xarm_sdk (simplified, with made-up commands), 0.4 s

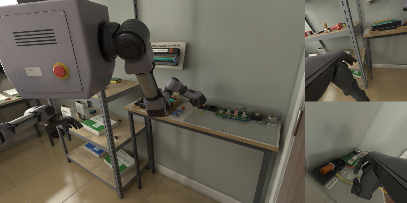R 520 -475 51, 7 -34 -94, -23 -92 31, 4, tips 14 32 109, 22 55 110, 5 46 62, -12 43 55, -28 40 51. L 222 217 13, 9 -37 -92, -100 -7 -7, 96, tips 15 12 123, 26 -105 124, 5 -106 125, -16 -106 122, -40 -102 103. Base. Camera -498 -387 503, 91 19 -38, 18 -98 -7
right.set_servo_cartesian([520.1, -475.2, 51.3, 161.5, -8.3, -11.3])
right.set_gripper_position(32)
right.move_thumb(14.0, 31.6, 108.8)
right.move_index(21.5, 54.7, 109.9)
right.move_middle(5.0, 45.6, 61.9)
right.move_ring(-11.8, 43.0, 55.0)
right.move_little(-27.8, 40.5, 50.5)
left.set_servo_cartesian([222.3, 216.5, 12.5, -175.8, -22.1, -87.5])
left.set_gripper_position(850)
left.move_thumb(15.0, 12.0, 123.1)
left.move_index(25.9, -105.4, 124.4)
left.move_middle(5.0, -106.2, 125.3)
left.move_ring(-16.1, -106.4, 121.7)
left.move_little(-39.7, -102.0, 103.2)
base.move(0.0, 0.0, 0.0)

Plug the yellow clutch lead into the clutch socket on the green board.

right.set_servo_cartesian([520.6, -506.0, 58.1, 155.0, 4.2, -1.2])
right.set_gripper_position(0)
right.move_thumb(16.4, 42.4, 103.8)
right.move_index(20.5, 45.3, 103.8)
right.move_middle(5.0, 45.4, 61.3)
right.move_ring(-11.7, 43.0, 54.9)
right.move_little(-27.4, 39.7, 51.2)
left.set_servo_cartesian([222.5, 216.4, 12.3, -175.7, -22.1, -87.5])
